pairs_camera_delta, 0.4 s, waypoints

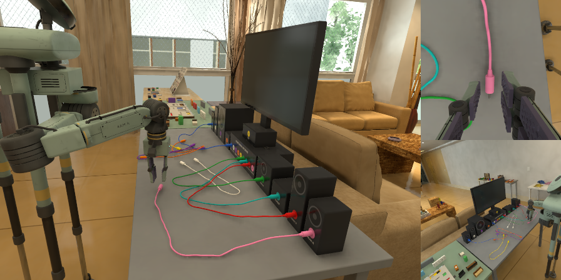R -188 131 934, -3 93 37, -100 -5 2, 26. Base. Camera 487, 4 -95 -32

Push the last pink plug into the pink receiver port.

position x=+0 y=+41 z=+14 rotation rx=+0.0 ry=+0.7 rz=+0.3
